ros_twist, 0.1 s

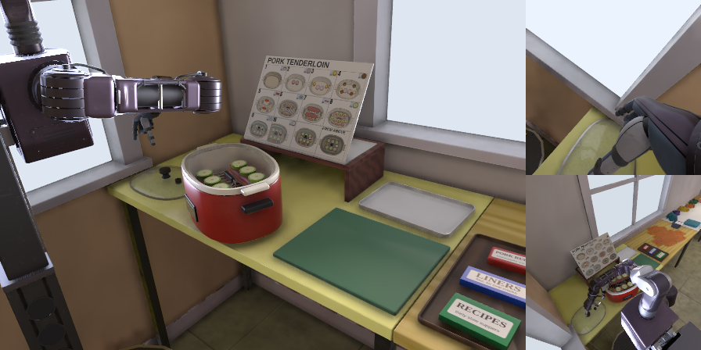R 322 181 193, -16 -4 -99, -20 98 0, 61, tips 13 -10 103, 13 89 104, 5 37 62, -8 34 56, -18 33 50. Base. Camera -105 -1066 628, 52 74 -43, 79 -61 -8

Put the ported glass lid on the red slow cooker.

twist: {linear: {x: 0.151, y: 0.096, z: -0.143}, angular: {x: 0.01, y: -0.03, z: -0.32}}
gripper: {position: 0.061}
thumb: {thumb_x: 0.000, thumb_y: 0.000, thumb_z: 0.000}
index: {index_x: 0.000, index_y: 0.000, index_z: 0.000}
middle: {middle_x: 0.000, middle_y: 0.000, middle_z: 0.000}
ring: {ring_x: 0.000, ring_y: 0.000, ring_z: 0.000}
little: {little_x: 0.000, little_y: 0.000, little_z: 0.000}
cmd_vel: {linear: {x: 0.000, y: 0.000}, angular: {z: 0.00}}
